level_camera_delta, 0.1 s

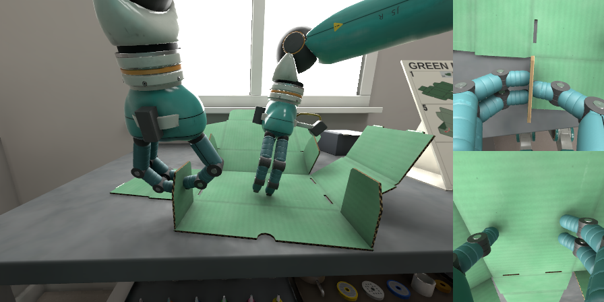R 72 134 336, -20 98 0, -14 -3 -99, 70, tips 0 -44 144, 12 43 145, -12 43 145. L -63 112 244, 4 94 35, 99 0 -13, 0, tips 0 10 129, 12 -5 130, -12 -5 130. Base. Camera 153, 0 23 97, 100 0 0

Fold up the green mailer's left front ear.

R500517500503501500499t500500501i500498504m500500501 L500500501500500500501t500486490i500513492m500512492 B500500500
